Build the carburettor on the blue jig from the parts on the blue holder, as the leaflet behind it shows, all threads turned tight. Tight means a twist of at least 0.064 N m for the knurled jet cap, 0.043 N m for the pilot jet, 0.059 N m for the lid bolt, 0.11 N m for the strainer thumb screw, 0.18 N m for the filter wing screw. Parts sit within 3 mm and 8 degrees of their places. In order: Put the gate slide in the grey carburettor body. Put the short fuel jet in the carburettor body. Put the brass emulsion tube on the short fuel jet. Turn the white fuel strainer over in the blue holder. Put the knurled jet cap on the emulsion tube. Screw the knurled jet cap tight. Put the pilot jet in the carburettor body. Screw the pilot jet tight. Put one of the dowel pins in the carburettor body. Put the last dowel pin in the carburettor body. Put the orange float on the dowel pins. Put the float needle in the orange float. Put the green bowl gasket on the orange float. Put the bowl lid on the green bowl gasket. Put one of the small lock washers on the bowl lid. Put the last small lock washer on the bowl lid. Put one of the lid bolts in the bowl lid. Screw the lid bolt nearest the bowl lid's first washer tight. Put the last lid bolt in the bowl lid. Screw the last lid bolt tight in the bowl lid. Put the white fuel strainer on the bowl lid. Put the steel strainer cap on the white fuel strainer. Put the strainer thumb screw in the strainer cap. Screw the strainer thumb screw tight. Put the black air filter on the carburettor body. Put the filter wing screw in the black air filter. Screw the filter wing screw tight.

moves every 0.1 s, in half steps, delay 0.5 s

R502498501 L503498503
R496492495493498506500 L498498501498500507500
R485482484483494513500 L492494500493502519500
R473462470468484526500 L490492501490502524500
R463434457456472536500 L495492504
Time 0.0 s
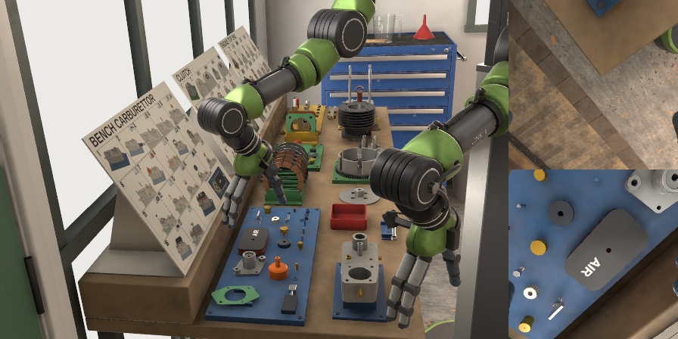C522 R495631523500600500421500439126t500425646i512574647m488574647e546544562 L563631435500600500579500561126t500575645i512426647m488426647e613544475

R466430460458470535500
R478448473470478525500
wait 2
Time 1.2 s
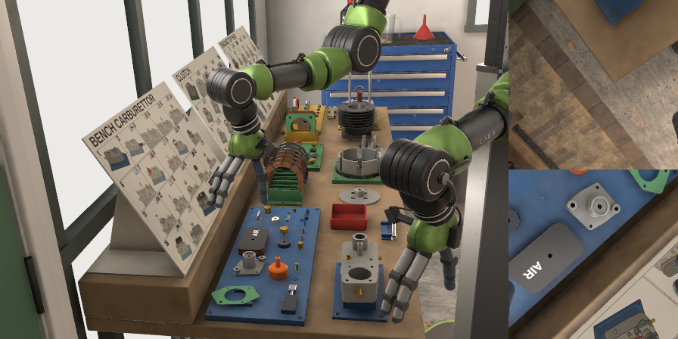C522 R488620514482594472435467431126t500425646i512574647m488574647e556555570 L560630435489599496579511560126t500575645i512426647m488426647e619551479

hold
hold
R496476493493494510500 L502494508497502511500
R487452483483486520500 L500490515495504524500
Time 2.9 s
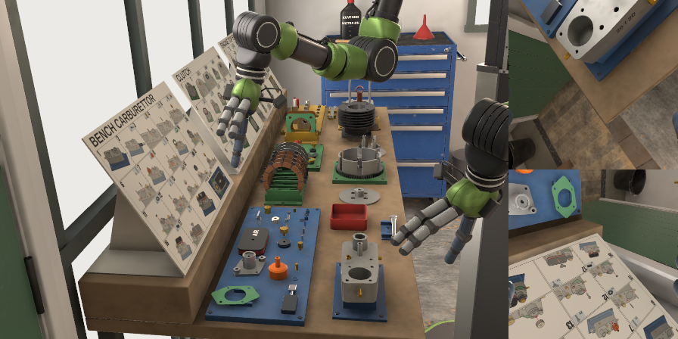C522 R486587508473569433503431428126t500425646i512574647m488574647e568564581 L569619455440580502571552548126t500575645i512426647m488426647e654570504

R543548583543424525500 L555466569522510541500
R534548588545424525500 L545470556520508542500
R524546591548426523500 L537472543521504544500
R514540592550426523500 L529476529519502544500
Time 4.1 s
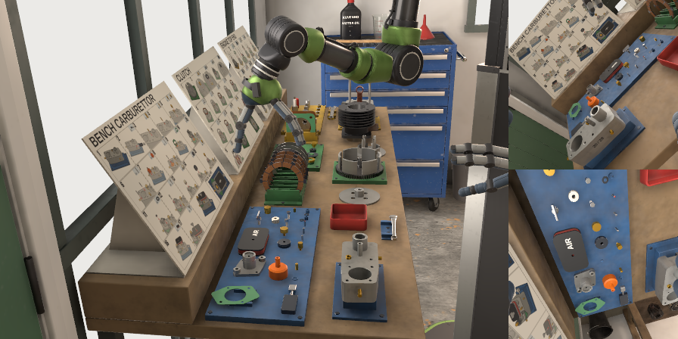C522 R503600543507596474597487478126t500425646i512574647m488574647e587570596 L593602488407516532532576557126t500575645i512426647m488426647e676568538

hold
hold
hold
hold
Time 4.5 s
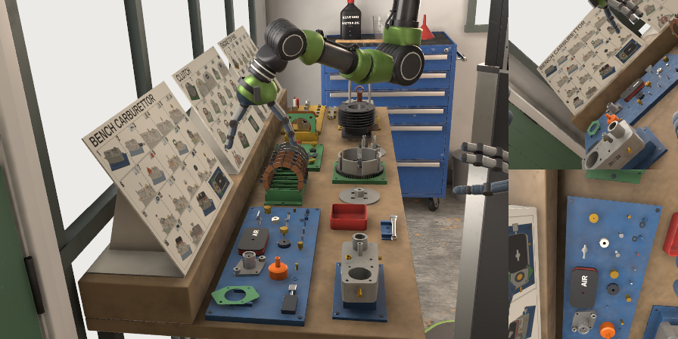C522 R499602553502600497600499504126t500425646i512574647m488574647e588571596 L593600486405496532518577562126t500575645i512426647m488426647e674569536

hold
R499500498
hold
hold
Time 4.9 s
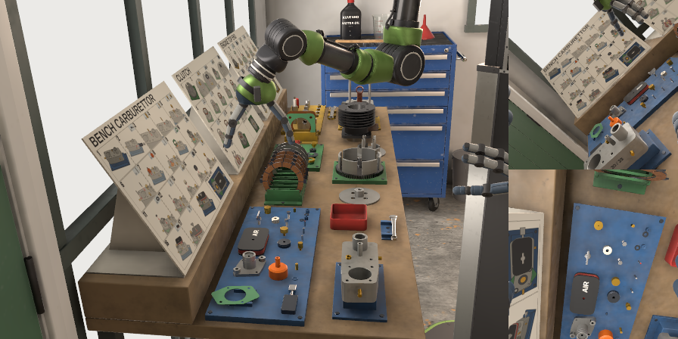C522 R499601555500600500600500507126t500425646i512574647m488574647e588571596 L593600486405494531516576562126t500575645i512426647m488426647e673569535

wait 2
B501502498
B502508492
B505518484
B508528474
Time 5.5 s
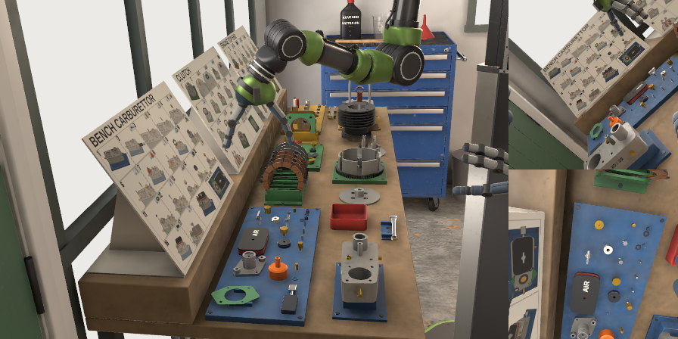C522 R498602554500600500600500506126t500425646i512574647m488574647e588571596 L593600486405494531516576562126t500575645i512426647m488426647e673569535

B511537466
B513544458
B516551452
B518557446
B520562441
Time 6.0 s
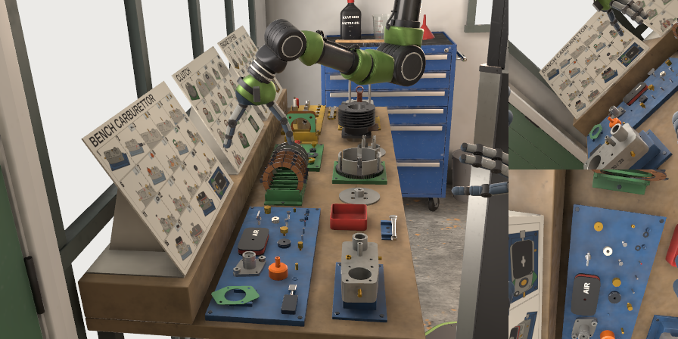C522 R499602555500600499600500504126t500425646i512574647m488574647e589571594 L592600485406494534517577562126t500575645i512426647m488426647e674569531

B521565438
B522567436
B523568435
B522567436
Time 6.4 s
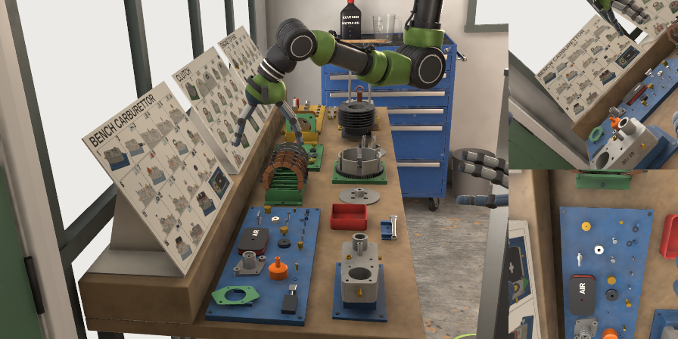C522 R505601554500600500600500493126t500425646i512574647m488574647e599571584 L589600474410494544524576560126t500575645i512426647m488426647e675569511

B521565438
B520562441
B519558445
B516551452
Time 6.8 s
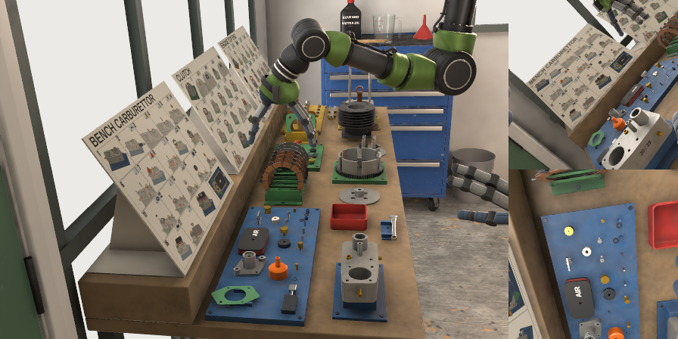C522 R513602553500600500597500475126t500425646i512574647m488574647e610571566 L582600459420494559534576554126t500575645i512426647m488426647e673569481

B513544458
B511536466
B508528474
B505518483
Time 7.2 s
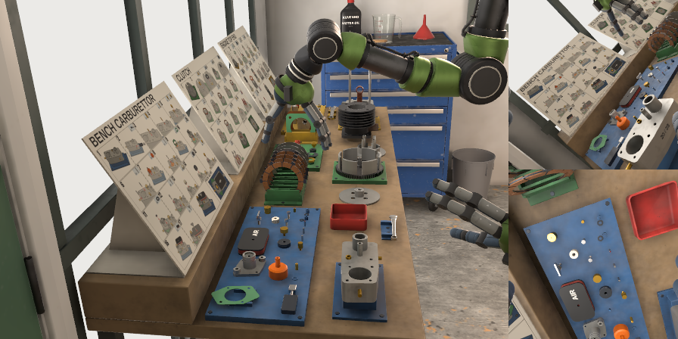C522 R520601550500600500591500458126t500425646i512574647m488574647e619571545 L571600445432494573544576548126t500575645i512426647m488426647e665569450

B502509491
hold
hold
hold
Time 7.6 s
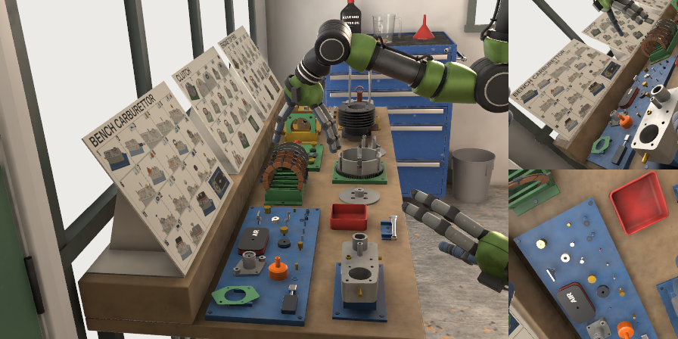C522 R525602547500600500585500447126t500425646i512574647m488574647e622571530 L562601436441494581549576542126t500575645i512426647m488426647e657569430

hold
hold
R501498496
hold
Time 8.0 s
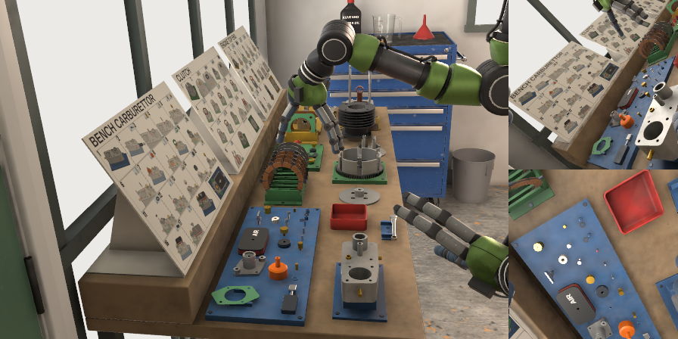C522 R526602547500600500583500444126t500425646i512574647m488574647e623571526 L560600435444494583551576540126t500575645i512426647m488426647e654569425

hold
hold
hold
R502506499e498508501 L502508499e500508500
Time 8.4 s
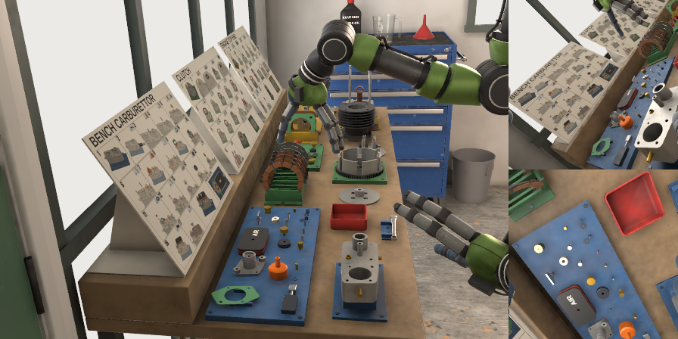C522 R526602547500600500583500445126t500425646i512574647m488574647e623571526 L560600435444494583551576540126t500575645i512426647m488426647e654569426

R502522499e498524501 L502522499e500524500
R502540499e500542500 L502540499e500542500
R502552499e500554500 L502552499e500554500
R502550499e498554501 L502550499e500554500
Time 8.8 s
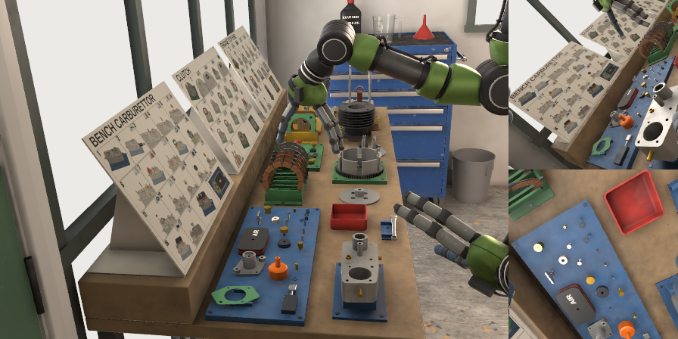C522 R526602547500600500583500445126t500425646i512574647m488574647e623571526 L560600435444494583551576540126t500575645i512426647m488426647e654569426

R502538499e498540501 L502538499e500540500
hold
hold
hold
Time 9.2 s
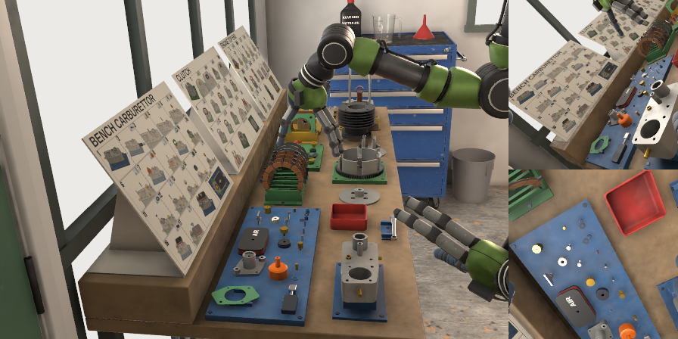C522 R526604547500600500583500445126t500425646i512574647m488574647e623573526 L560603435444494583551576540126t500575645i512426647m488426647e654571425

hold
hold
hold
hold
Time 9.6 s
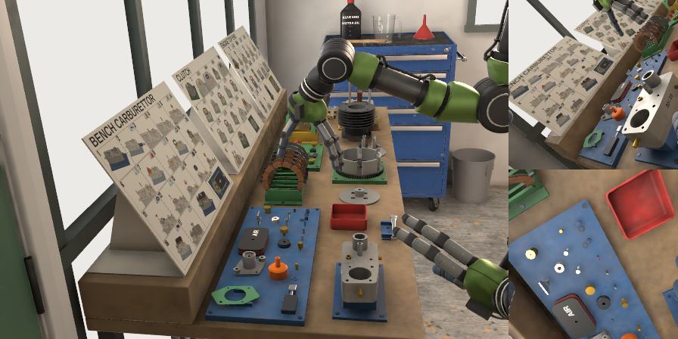C522 R526611547500600500583500445126t500425646i512574647m488574647e623580526 L560610435444494583551576540126t500575645i512426647m488426647e654579426

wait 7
R499500488t500504500i500496500m500496500
R496504472t500512500i500488500m500488500
R492510452500496500500
R490516436500492500500t500511499i500489499m500489499
R488522429500490500500t500511499i500489499m500489499
R487524425500490500500t500511500i500489500m500489500
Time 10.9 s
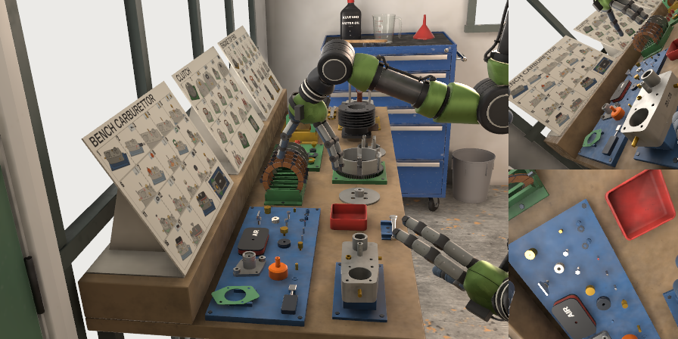C522 R526612547500600500583500445126t500425646i512574647m488574647e623580526 L560610435444494582551576540126t500575645i512426647m488426647e654579426

R486524423500488500500t500512500i500488500m500488500
R486526423500488500500t500513498i500487497m500487497
R486526423498486501500t500512494i500488494m500488494
R487528425498486501500t500513488i500487487m500487487
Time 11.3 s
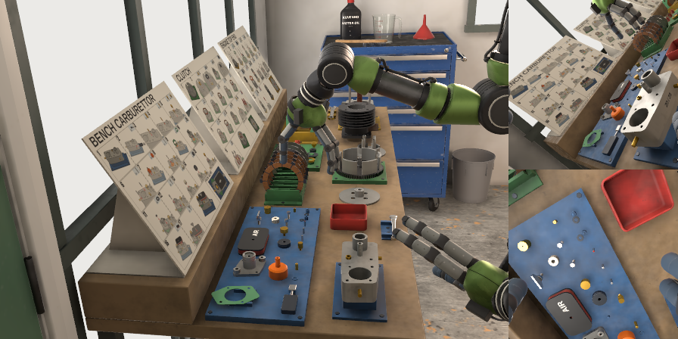C522 R525613541500600500584500446107t500437646i512561647m488561647e623580525 L560610435444494583551576540126t500575645i512426647m488426647e654579426

R486526423499486502500t500513486i500488487m500488487
R486526423501486502500t500511489i500489490m500489490
R486526423500486500500t500502499i500500499m500500499
R487528425500486500500t500506498i500496498m500496498
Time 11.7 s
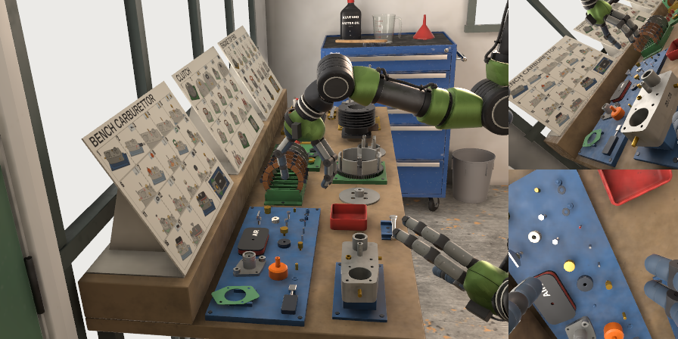C522 R523617529500600500587500451079t500451645i512547646m488547646e622580524 L560610435444494583551576540126t500575645i512426647m488426647e654579425

R487528425500486500500t500502499i500496499m500496499
R488528424498486501500t500502498i500498498m500498498
R486528423498486501500t500502499i500499499m500499499
R487528425498486501500t500508496i500495498m500495498
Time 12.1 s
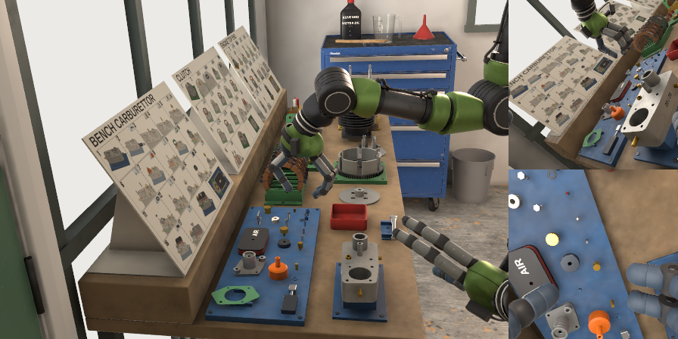C522 R520621517500600500591500458046t500468631i512531632m488531632e621580522 L560610435444494583551576540126t500575645i512426647m488426647e654579426

R487528425500488500500t500501500i500499500m500499500
R487528425500488500500t500504498i500496499m500496499
R488530424500488500500t500497502i500501501m500501501
R487530425498488501500
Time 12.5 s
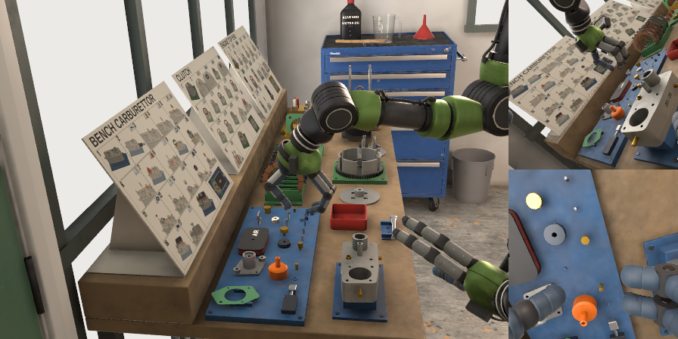C522 R518626506500600501593500464039t500471630i512527631m488527631e618579520 L560610435444494582551576540126t500575645i512426647m488426647e654579426

R487530425499488502500t500498501
R487530425499488502500
R487530427499488502500
R487530427500490500500
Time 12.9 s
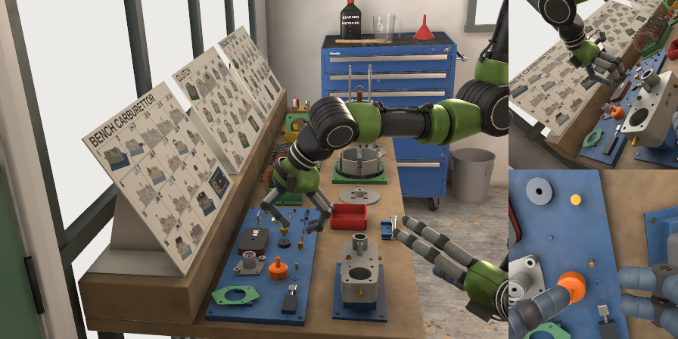C522 R516630494501600500596500471034t500475629i512525630m488525630e614578517 L560610435444494582551576540126t500575645i512426647m488426647e654579426

R487530427500492500500
R488532429
R491530440498496501500
R493524454
